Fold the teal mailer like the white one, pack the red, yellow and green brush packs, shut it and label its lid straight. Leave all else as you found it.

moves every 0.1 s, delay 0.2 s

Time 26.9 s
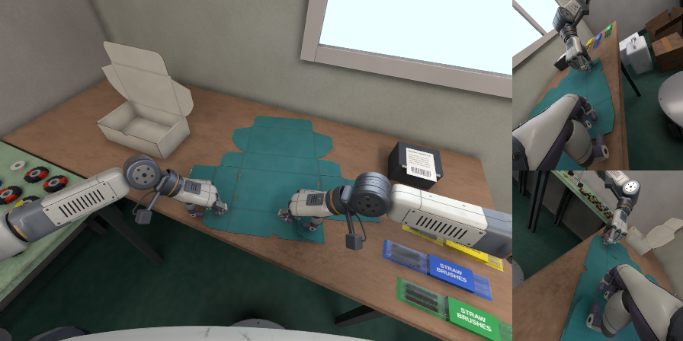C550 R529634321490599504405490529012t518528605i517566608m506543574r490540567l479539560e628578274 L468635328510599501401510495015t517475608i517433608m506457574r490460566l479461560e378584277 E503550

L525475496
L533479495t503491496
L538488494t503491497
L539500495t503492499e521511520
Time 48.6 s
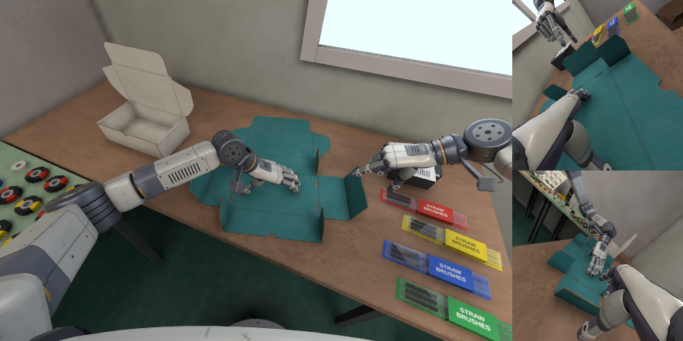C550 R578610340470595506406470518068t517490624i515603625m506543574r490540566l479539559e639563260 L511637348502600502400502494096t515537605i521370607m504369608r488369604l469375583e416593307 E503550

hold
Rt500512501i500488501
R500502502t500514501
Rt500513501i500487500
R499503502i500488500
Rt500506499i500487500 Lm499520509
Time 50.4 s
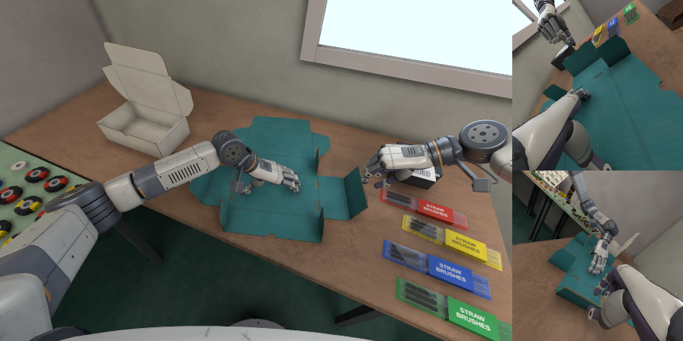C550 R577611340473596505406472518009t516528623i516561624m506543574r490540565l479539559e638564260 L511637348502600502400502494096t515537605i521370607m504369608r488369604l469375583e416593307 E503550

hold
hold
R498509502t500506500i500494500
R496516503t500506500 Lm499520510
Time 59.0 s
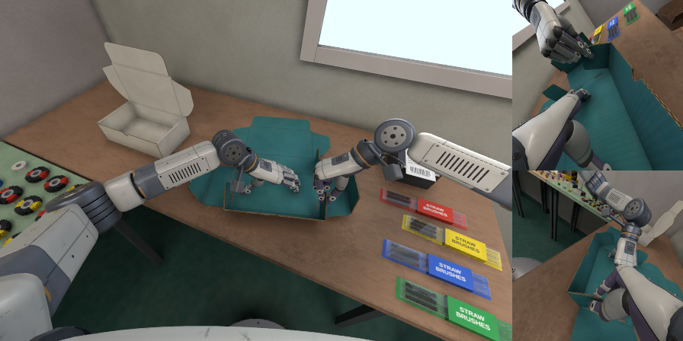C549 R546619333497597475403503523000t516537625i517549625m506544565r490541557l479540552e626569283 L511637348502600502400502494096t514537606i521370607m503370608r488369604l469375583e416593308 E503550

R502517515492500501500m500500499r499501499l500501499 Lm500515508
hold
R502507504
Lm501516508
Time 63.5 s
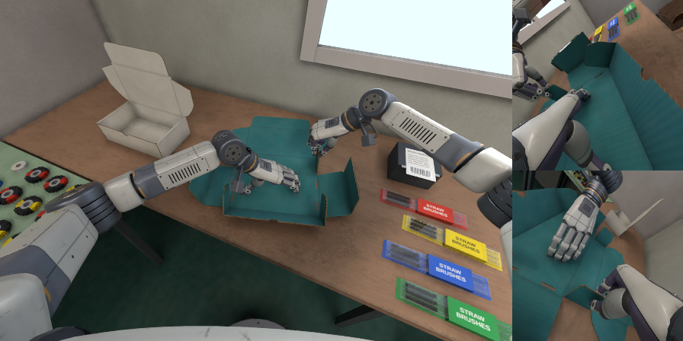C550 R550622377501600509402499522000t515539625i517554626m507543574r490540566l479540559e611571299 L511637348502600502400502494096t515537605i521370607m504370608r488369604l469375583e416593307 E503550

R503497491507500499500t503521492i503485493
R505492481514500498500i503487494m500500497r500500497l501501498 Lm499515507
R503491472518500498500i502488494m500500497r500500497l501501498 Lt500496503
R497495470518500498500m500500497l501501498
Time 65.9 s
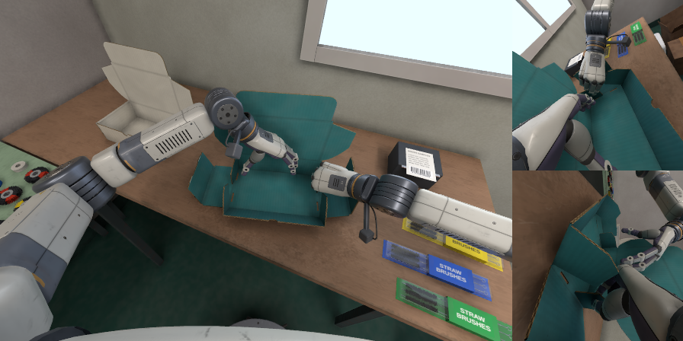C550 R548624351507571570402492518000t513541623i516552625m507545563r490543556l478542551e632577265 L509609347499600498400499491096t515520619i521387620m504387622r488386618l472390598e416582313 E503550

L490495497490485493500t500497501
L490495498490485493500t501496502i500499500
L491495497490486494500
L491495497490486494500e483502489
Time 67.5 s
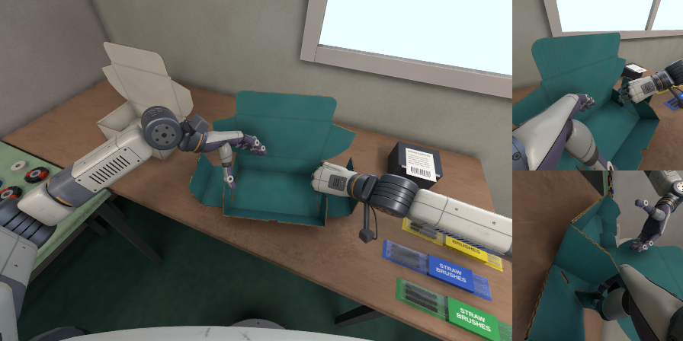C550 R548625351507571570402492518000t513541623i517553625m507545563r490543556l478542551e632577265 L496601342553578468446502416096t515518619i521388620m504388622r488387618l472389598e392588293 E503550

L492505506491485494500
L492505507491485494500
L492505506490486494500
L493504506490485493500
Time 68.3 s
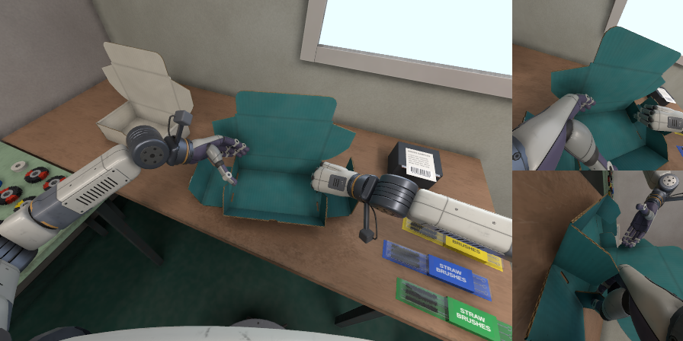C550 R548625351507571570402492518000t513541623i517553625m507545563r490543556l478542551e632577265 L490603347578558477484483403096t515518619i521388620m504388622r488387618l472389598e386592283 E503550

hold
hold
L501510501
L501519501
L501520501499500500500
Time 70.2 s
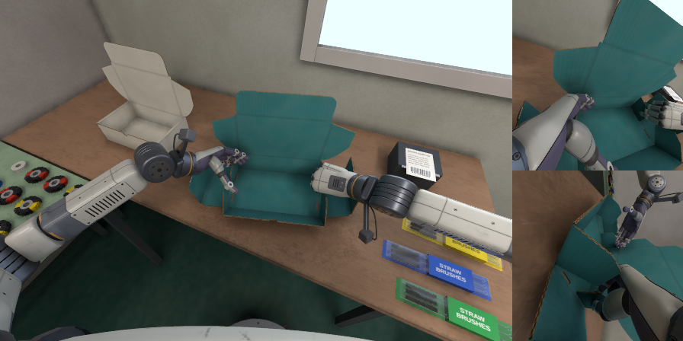C550 R548626351507571570402492518000t513539624i516555626m507545563r490543556l478542551e632577265 L490613347579558479485485402096t515518619i521388620m504388622r492388618l472390598e386595279 E503550

Rt501492501m500499507r500498507l501498506 Lr492497499
Rm500501504l501499504 Lr491498499l500498498
Rt501499500m499501504r499501503l501499504 Lr491499500l500499498
Rm499500502r500500502 Lr490500500l501501500
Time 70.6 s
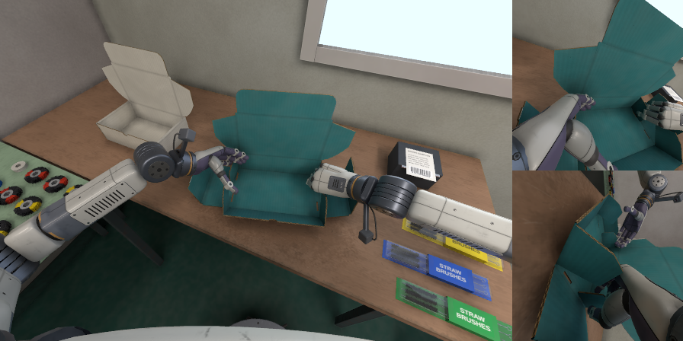C550 R548626351507571570402492518015t514526624i515568625m507544568r490541561l478540555e632577265 L490613348579558479485485402096t515518619i521388620m504387622r491386618l471388597e386595279 E503550

Rm500500502 Lr490500500l502503501
R499499501m500500502l500500501 Ll502503502
R499489499m500500502r500499501 Lr490500500
R499479497 Lr490500500
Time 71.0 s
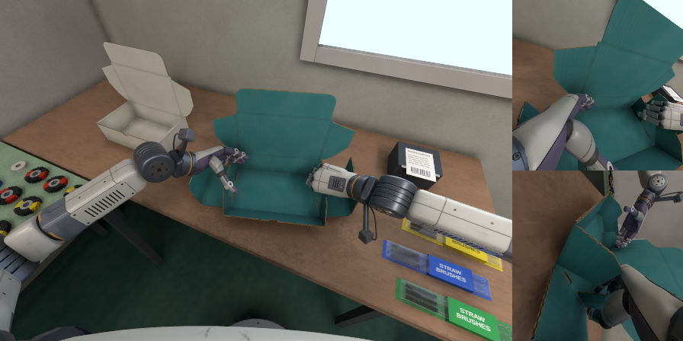C550 R548626351507571570402492518016t515525624i515568625m506544572r490541565l479539559e632577265 L490613348579558480485486402096t515519619i521388620m504388622r489385617l470387595e386595279 E503550

R500474496m500499501 Lr490500500l503503503
R499473495
R499475487496500500500 Ll504504503
R498478478493500501500
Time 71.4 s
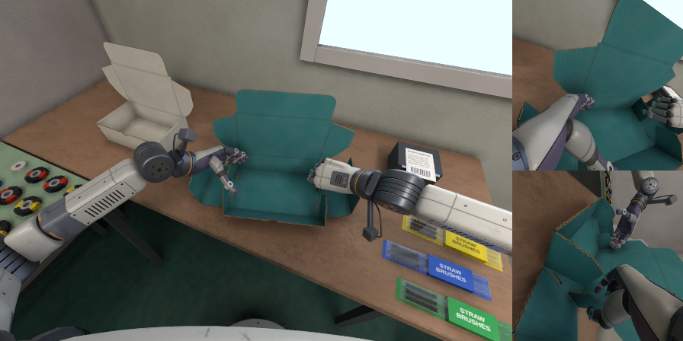C550 R548618349507571570402492518016t515525624i515568625m506544573r490540566l479539560e633574265 L490613348579558480485486402096t515519619i521388620m504388622r488387618l470387596e386595279 E503550

R497480472490500501500 Ll504504502
R496482470489500501500 Ll505504502
R496488469489500501500 Lr490498499
R496496469490500501500 Ll505502501
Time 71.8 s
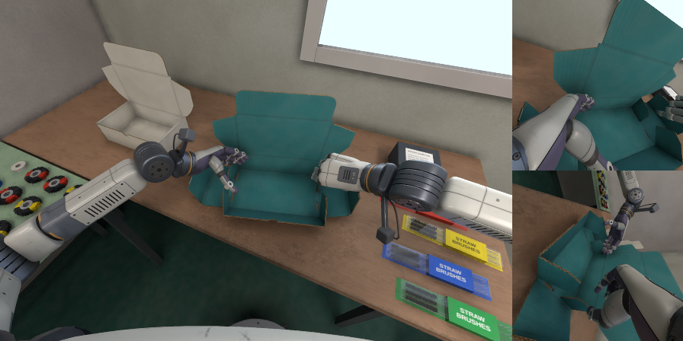C550 R547608341507577563402493519016t515525624i515568625m506543574r490540566l479539560e636567263 L490613348579558480485486402096t515518619i521388620m504388622r488388619l470389597e386595280 E503550

R497503470490501501500 Lr490497498
R497507472491501501500 Lr489497498
R498506482494500501500 Ll505503502
Lr489496498l506504503
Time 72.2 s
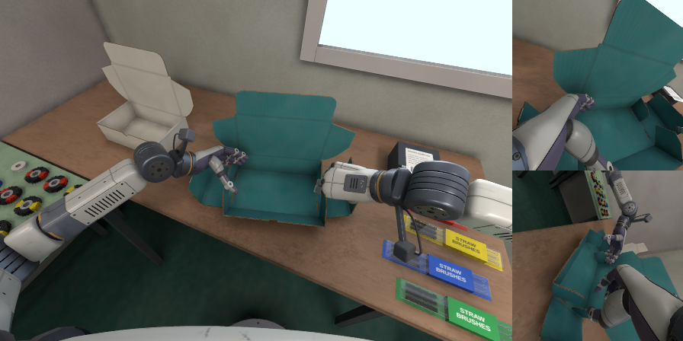C550 R546606326506586551402495520016t515525624i515568625m506543574r490540566l479539560e638563259 L490613348579558480485486402096t515518619i521388620m504388622r488388619l471388597e386595279 E503550

hold
Ll507505503
hold
hold
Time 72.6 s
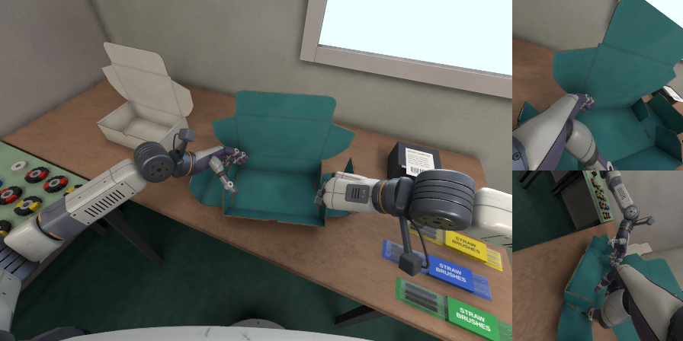C550 R545607321505588547402495521016t515525624i515568625m506543574r490540566l479539560e639562258 L490613348579558480485486402096t515518619i521388620m504388622r488388618l471388597e386595279 E503550

R499500501 Lr488496498
Lr488495498
hold
Lr488495497l507504502
hold
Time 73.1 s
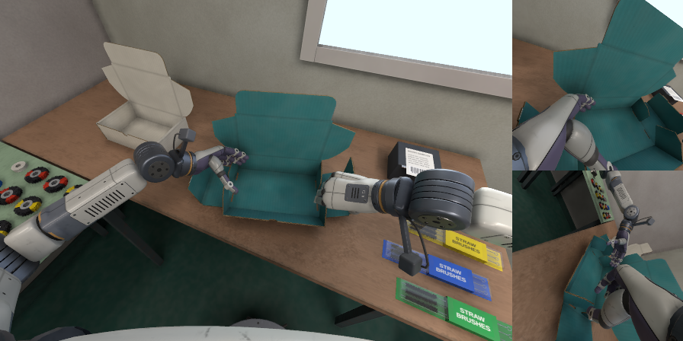C550 R545607321505588547402495521016t515525624i515568625m506543574r490540566l479539560e639563258 L490613348579558480485486402096t515518619i521388620m504388622r488387618l471389597e386595280 E503550

hold
R500507505t500505500i500496500 Ll508505502
R500514508499500500500 Lr487495497l508504502
R500517510t500505500i500496500 Ll508505503
R499517510499500500500t500504500i500495500 Ll508506503
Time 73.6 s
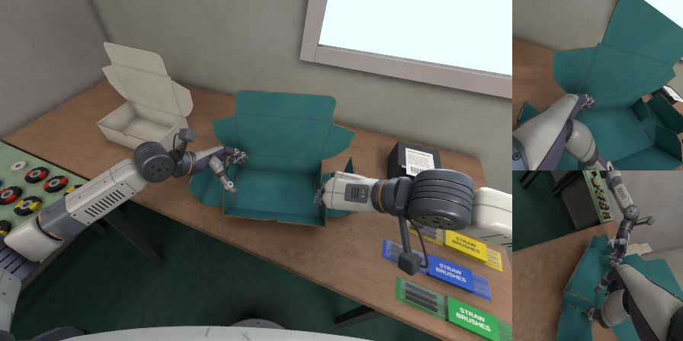C550 R545608322505588547402495520014t515526624i515567625m506543574r490540566l479539560e639563258 L490613348579558480485486402096t515518619i521388620m504388622r488387618l471388597e386595280 E503550

R500517510t500504500 Lr487496498
R500516509499501500500t500504500i500495500
R500510506t500504500i501495500 Ll508507503
R500505503t500504500i501495500
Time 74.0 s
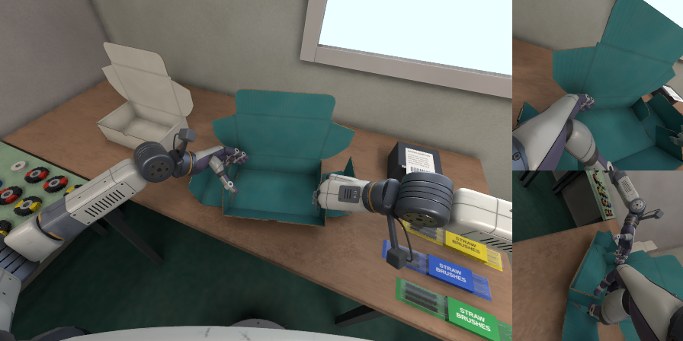C550 R545615326505589546402495521005t515532624i516562625m506543574r490540566l479539560e637567260 L490613348579558480485486402096t515518619i521388620m504388622r488387618l471388597e386595280 E503550

Rt500504500i501495500 Ll509507503
Rt500504500i500495500 Lr486495497
Rt499504500i500495500 Ll510509504
Rt500501500
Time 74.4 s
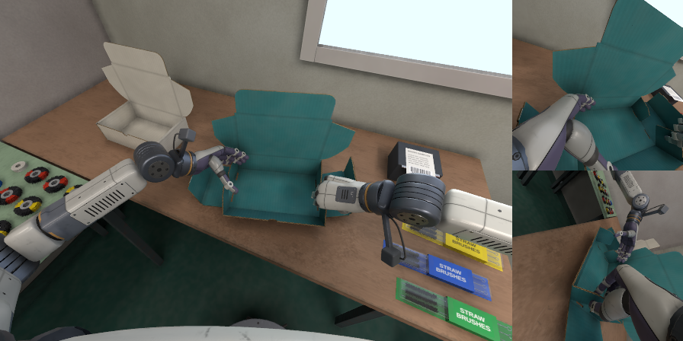C550 R545618327506589545402495521000t515537624i517556626m506543574r490540566l479539560e637568261 L490613348579558480485486402096t515518619i521388620m504388622r488387618l472389597e386595280 E503550

Rt501509496i502491496m500500499r500500499l500500499 Ll510509505
R500500502499500500500t502517493i503483492m500500497r500500497l501500497 Ll509507504
R500501507493500501500t503523490i504479490
R501502513487500502500m500500497r500500497l501501497e494496518 Lr485495497
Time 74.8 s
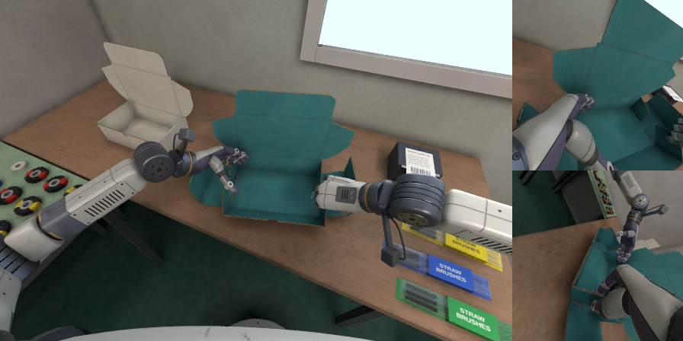C550 R545618327506589545402495521000t515538625i517552626m506543574r490540565l479539559e637568261 L490613348579558479485486402096t515518619i521388620m504388622r488387618l472389597e386595280 E503550

R501502516483500502500m500500497r500500497l501500497
R501502516483500502500i504480490m500500497r500500497l500500498
R500503515483500502500m500500497r500500497l500500498 Lr485494497
R500504515483500502500
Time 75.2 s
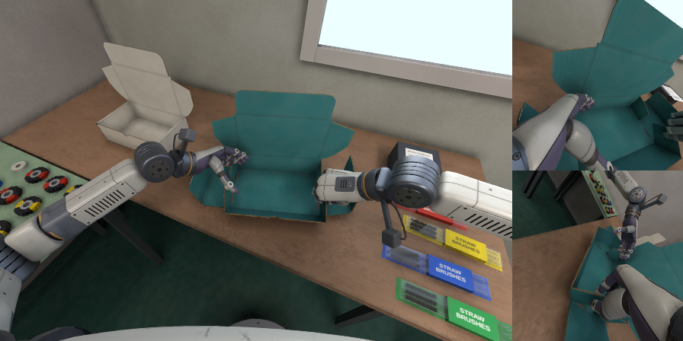C550 R545619330504595531403497522000t515540624i517552625m506543569r490540561l479539555e635567267 L490613348579558479485486402096t515518619i521388620m504388622r488387618l472389597e386595280 E503550

R500506515483500502500m500500497r500501498l500501498
R500507514483500502500
R501509514483500502500
R501510513483500502500m500501498r499501499l500501499 Ll509508504
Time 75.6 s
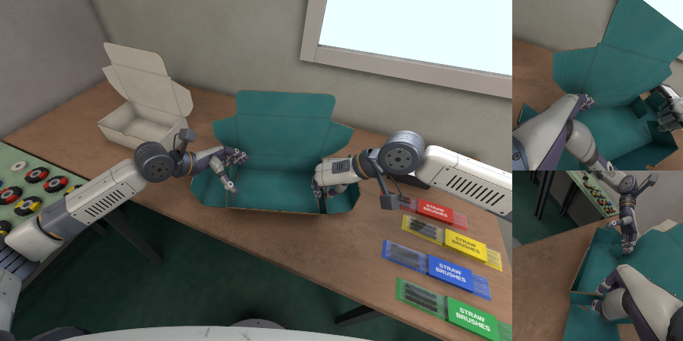C550 R545620335501600506403499522000t514540624i517552625m506543566r491540558l479540553e630569276 L490613348579558479485486402096t515518619i521388620m504388622r488386618l472389597e386595280 E503550

R501511512483500502500 Lr484495496l508508504
R501512511484500501500 L499507500497499500500
R501510507490500501500t505521491m500501499r500501499l500501499 L499511499503499499500r484495496l508508504
R501507503496500500500 L498514497509500498500l508509504e494503486
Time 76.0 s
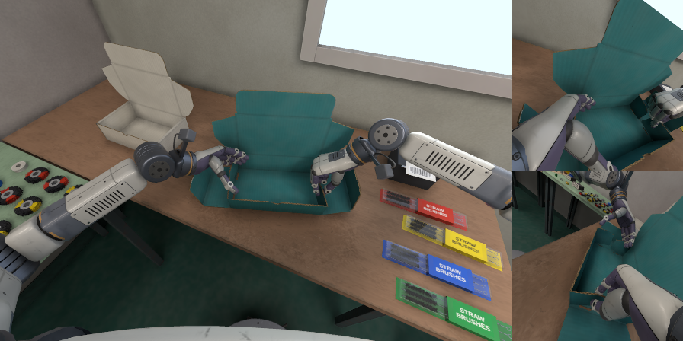C550 R546622339497598482402501522000t514540624i517552625m506544564r490541557l478541552e624572284 L490613348579558479485486402096t515518619i521388620m504388622r488387618l472389598e386595280 E503550

R500504500 L497516496512500498500
R500504500 L498516496513500497500l508508504
L498516496513500497500
L497516496512500497500
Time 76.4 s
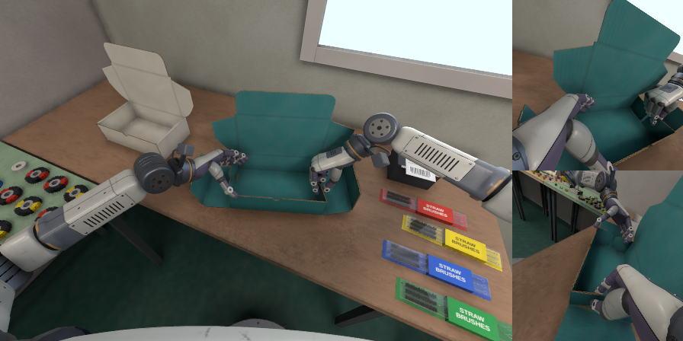C550 R546624341496596473402502522000t514540624i517552625m506545563r490542556l478542551e621573288 L490615347579560488484501401096t515518619i521388620m504388622r487387618l472390598e385597275 E503550

L498513497506499498500l507508505
hold
Lr487498498
Lt497500500l507508505
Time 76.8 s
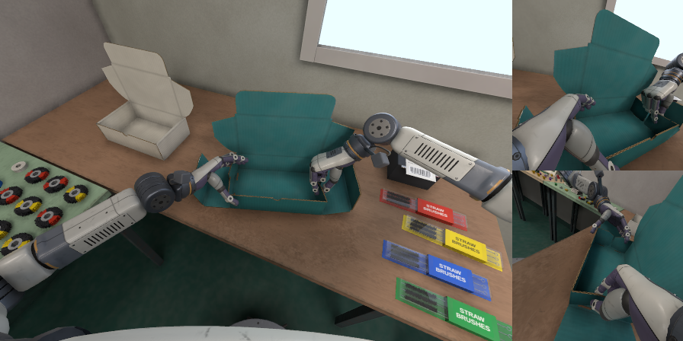C550 R546624341496596473402502522000t514540624i517552625m506545563r490542556l478542551e621573288 L490619346581558499484521404096t518519619i521388620m504388622r486384617l471389598e384599269 E503550

Rt505516494i503485494r500501500 Lt496499500r487499499
Rt502506498i501495498 Lr488499499
Rt499499500i498501500r500499500 Lr488500499
Rt499496500i497502499r500499500 Lt496499500r488501500
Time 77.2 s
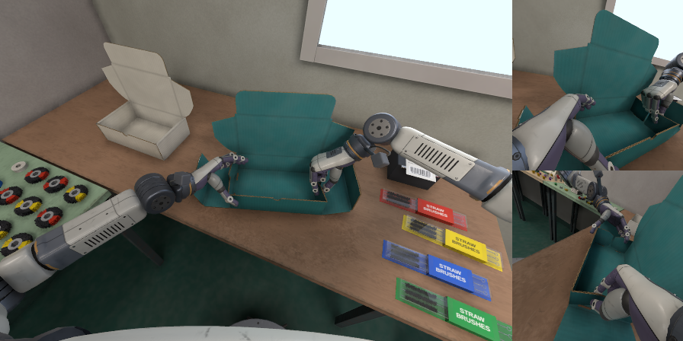C550 R546624341496596473402502522000t515541624i519553626m506545563r490543556l478542551e621573287 L490619345581559500484522404096t517520619i521388620m504388622r486384617l471390598e384599269 E503550

Rt500495500i499504499 Lr489501500l506506503
Rt501485500i498515499m500499505r500499504l500498504 Ll505505503
Ri498515500m500499504l500499503 Lt496498501
Rt501492501i499509501m500500505r500499507l501498505 Lr489501500l505503502
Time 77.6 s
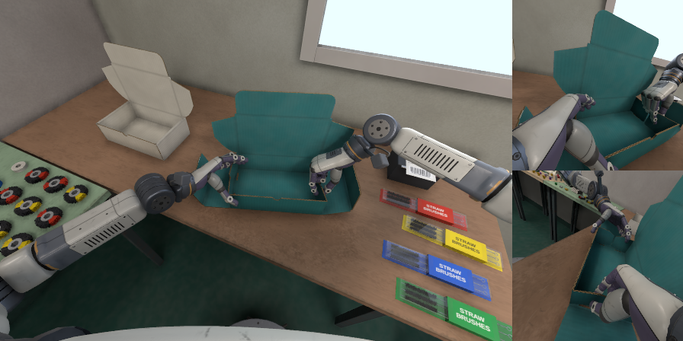C550 R546625340496596473402503522000t514536624i516556625m506545563r490542556l478542551e621573287 L490619346581559500484522404096t516519619i521388620m504388622r486385617l471391599e384599268 E503550

Rm500500502l500500503 Lr490501500l504502501
Rm500498505r500500504l500500503
Rl500500502 Lr490502500
Rm500499504r500500502 Lt497496501r491502501l504502501
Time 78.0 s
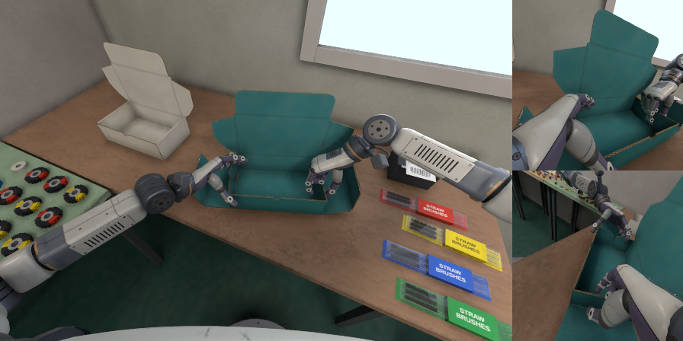C550 R546625340497596473402503522017t515525625i515569626m506544568r490540564l478540557e621573287 L490619345581558500484522404096t515520619i521388620m504388622r486385617l471390598e384599269 E503550

R500498501l501500501 Lr491503501l503501500
R500488501m500501502l501500501
R500475501 Ll502500500
R499469501l500499501e504485502 Lt498497501r492503501l502499499
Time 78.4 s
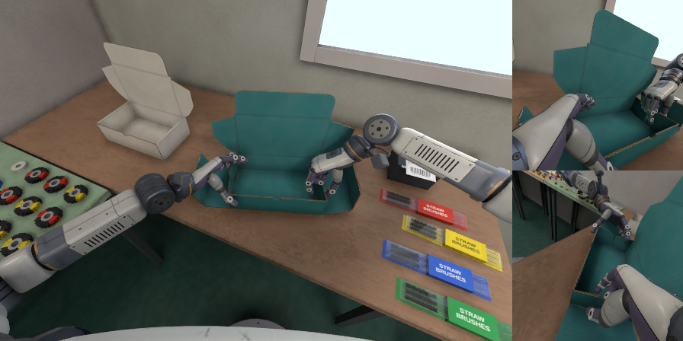C550 R546624340497596473402503522016t515525625i515569626m507542573r490540566l479540558e621573287 L490619345581559500484521404096t515519619i521388620m504388622r486385617l471390598e384599269 E503550

R500470501501500501500 Ll502499498
R506476501504500505500 Lt498497501r492504501
R511483501508500510500 Ll502498498
R514487501511500514500 Lr493504501
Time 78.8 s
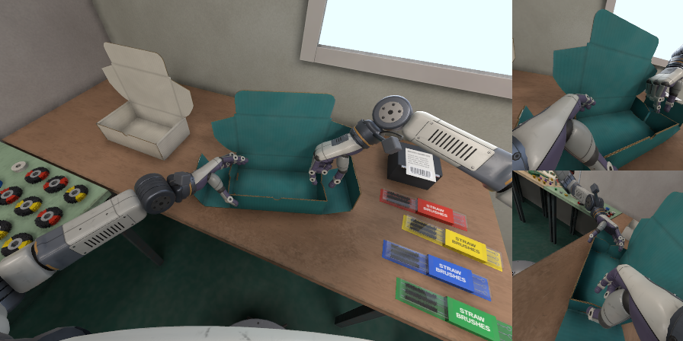C550 R546611341495597474402501522016t515525625i515569626m507543574r490540566l479539559e623568288 L490619345581558499484521404096t515519619i521388620m504388622r486385617l471389597e384599268 E503550

R513488502512499514500 Ll501498498
R513489502511499514500 Ll501497497
R513489501511499515500
R514489501511499515500 Lr494504502l501496497
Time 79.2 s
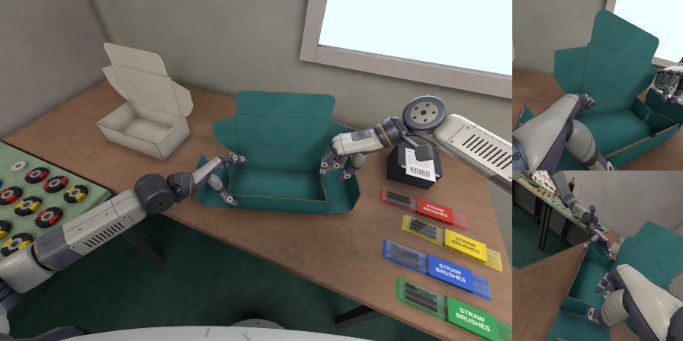C550 R551605341477597490404479519016t515525625i515569626m507543574r490540566l479539560e629568278 L489619345581559500484521404096t515519619i521388620m504388622r486386617l470388597e384599268 E503550

R514489502511499514500 Ll501496496
R513489502511499514500 Lt499497501r494505502
R512490502511500513500 Lr495505502
R508495502507500508500 Lr495505502
